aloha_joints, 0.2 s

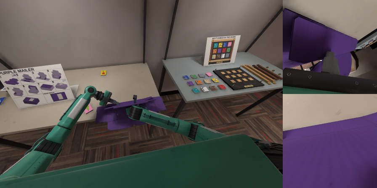R joints 28 18 -63 109 -2 -86 62, 534 -19 798, 64 3 -77, 5 -100 0, 89. L joints 33 27 -35 83 91 -84 58, 576 101 835, -19 -79 -59, 58 -57 58, 0. Torso joints 662. Base. Camera 127 -13 1449, 64 -11 -76, -17 -99 0
[0.573, 0.470, -0.611, 1.442, 1.592, -1.459, 1.020, 0.00, 0.485, 0.322, -1.103, 1.910, -0.031, -1.502, 1.090, 0.81, 0.662, 0.000, 0.000, 0.000]

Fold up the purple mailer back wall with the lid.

[0.585, 0.463, -0.614, 1.418, 1.604, -1.480, 1.079, 0.00, 0.481, 0.317, -1.107, 1.870, -0.018, -1.490, 1.088, 0.82, 0.660, 0.000, 0.000, 0.000]
